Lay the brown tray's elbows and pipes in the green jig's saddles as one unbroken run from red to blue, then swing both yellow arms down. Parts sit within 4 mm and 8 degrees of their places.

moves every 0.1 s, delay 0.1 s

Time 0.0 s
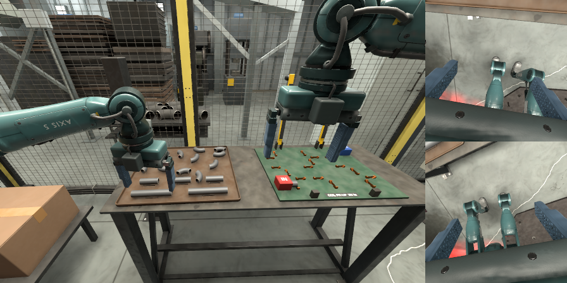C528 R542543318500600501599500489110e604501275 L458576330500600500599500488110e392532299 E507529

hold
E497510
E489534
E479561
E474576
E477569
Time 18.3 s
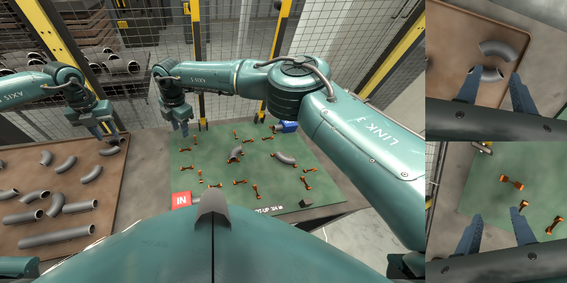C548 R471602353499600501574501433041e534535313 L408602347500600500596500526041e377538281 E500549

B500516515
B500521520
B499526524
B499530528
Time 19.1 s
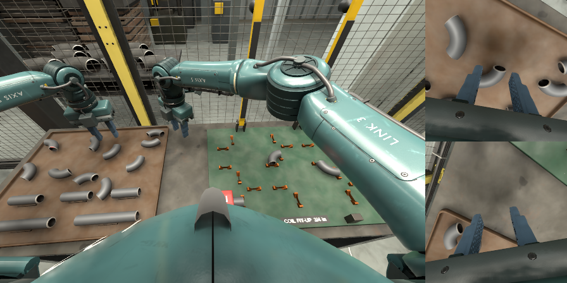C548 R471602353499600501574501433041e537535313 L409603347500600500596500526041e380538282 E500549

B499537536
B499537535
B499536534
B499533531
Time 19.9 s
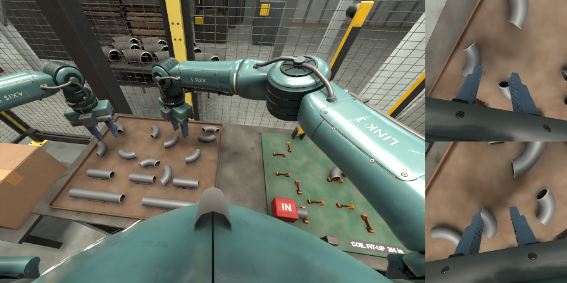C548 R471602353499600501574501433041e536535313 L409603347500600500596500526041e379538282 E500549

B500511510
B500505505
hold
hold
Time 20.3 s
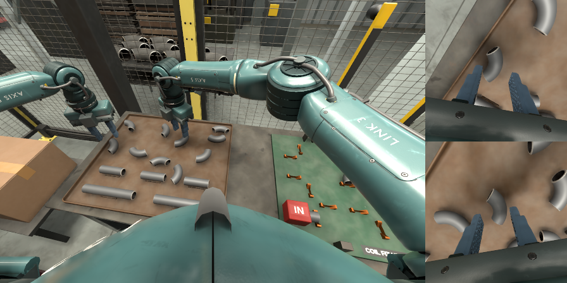C548 R471602353499600501574501433041e534535313 L409603347500600500596500526041e377538281 E500549

hold
hold
R499514497500499500500 L499514498
R498527494 L499527496
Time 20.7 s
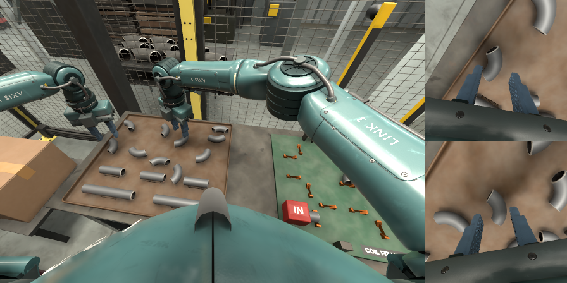C548 R471602353499600501574501433041e534535313 L409603347500600500596500526041e377538281 E500549

R498531494499499499500 L498531496500501500500
R499523498 L499523498
R500513499 L500513499
hold
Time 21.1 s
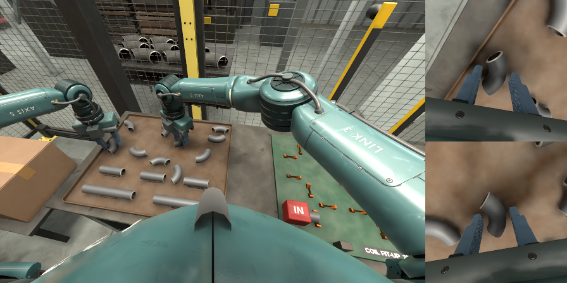C548 R470613352500600500575500434041e533541313 L408614346500600500597500525041e377542281 E500549

hold
hold
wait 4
R500500501500500500460 L499500500500500500460
hold
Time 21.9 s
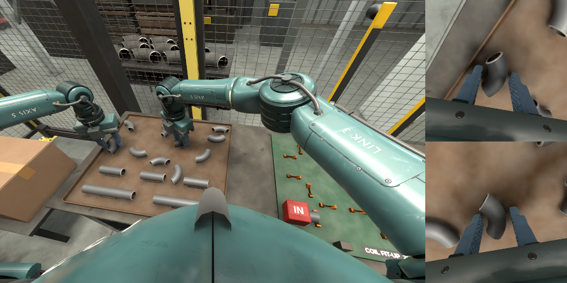C548 R470614352500600500575500434041e533542313 L408614346500600500597500525041e377542281 E500549

R500500500
hold
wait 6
R500500499
hold
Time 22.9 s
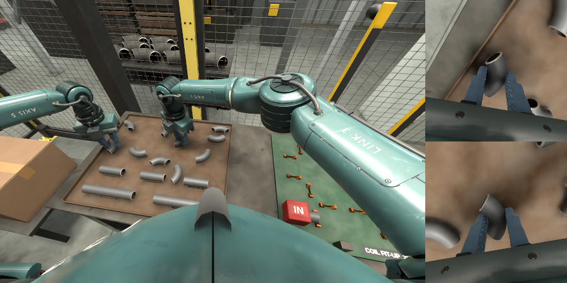C548 R470614352500600500575500434028e533542313 L408614346500600500597500525028e377542281 E500549

hold
hold
R500482500 L500482500
R503466499500499500500 L503466499
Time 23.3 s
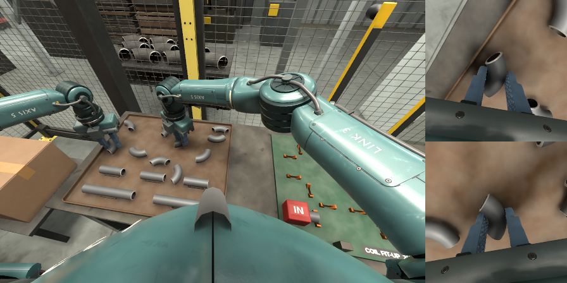C548 R470613351500600500575500434028e533542313 L408614346500600500597500525028e377542280 E500549

R519461497500498500500 L517461494500504500500
R536471494500497500500 L532470487500508501500
R549479494500496501500 L542479484500510501500
R553487492499496500500 L546486482500510500500
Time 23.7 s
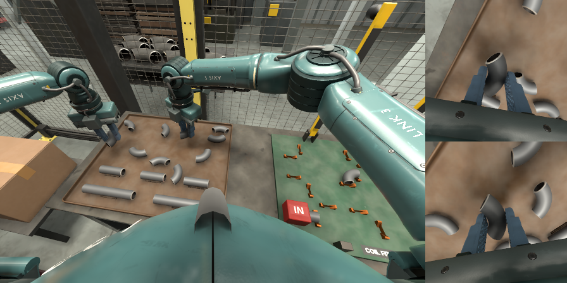C548 R480599350499600501577501437028e544532315 L417600342499600500598501518028e377538280 E500549

R554492491499496500500 L547491482499510499500
R554494492499496500500 L547494481499511500500
R556495492499496500500 L548495481500511500500
R556497492499496500500e550492488 L548496481500510500500e517493521
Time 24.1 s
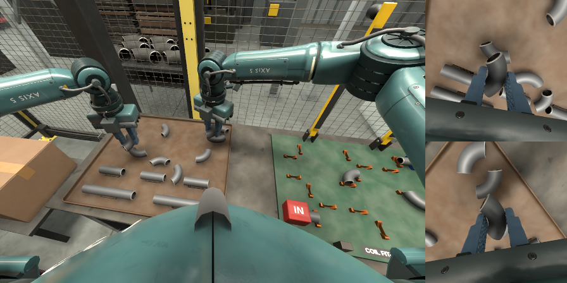C548 R502595347499600501581502441028e568527315 L437596335499600500600501503028e380537285 E500549

R555498491499496500500 L548498481499510500500
R554499491499496500500 L548499482500510500500
R555501492499496499500 L548500481500510499500
R555502492500496499500 L548501481500510499500
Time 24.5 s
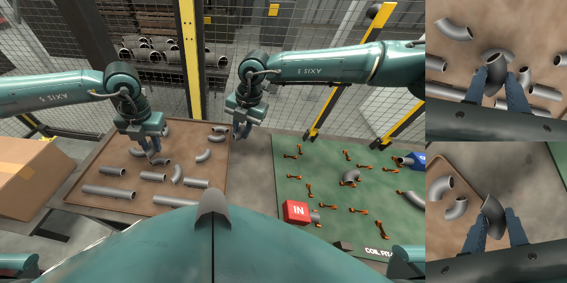C548 R528595344499600500585501447028e594525307 L459595326499600500599501487028e391536297 E500549

R554503492500496500500 L548503481499511500500
R554504492500496500500 L548504481500511500500
R554505492499496500500e536503470 L548505481500510500500e539500524
R554505492499496500500e534504468 L547505481500510500500
